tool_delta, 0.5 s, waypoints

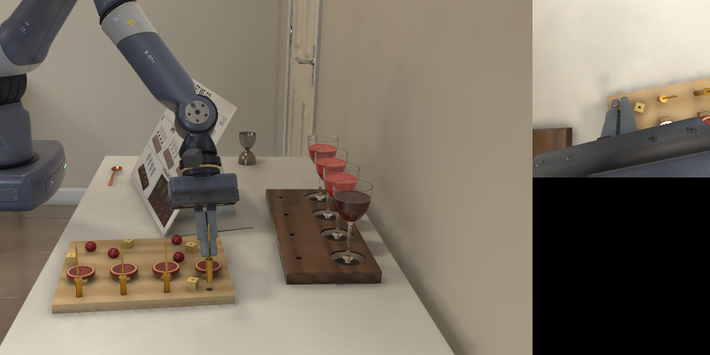R -81 440 970, 14 87 -48, -97 1 -26, 2. Base. Camera 1348, 1 31 95, 100 -3 0

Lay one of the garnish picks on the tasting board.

R504464385501499497498 B500500500
